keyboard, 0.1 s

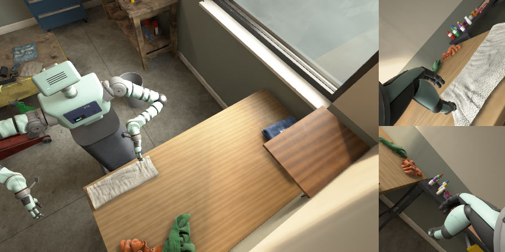R -764 1181 121, 18 94 -29, 49 -34 -80, 46, tips 12 10 105, 18 69 105, 3 69 105. L -286 1240 455, 11 95 -30, -30 32 90, 47, tips 13 -9 105, 17 -69 106, 4 -69 106. Base. Camera 1342, 2 88 48, 100 -3 0

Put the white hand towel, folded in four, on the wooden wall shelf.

L> a5 s8 i1 e4 z18
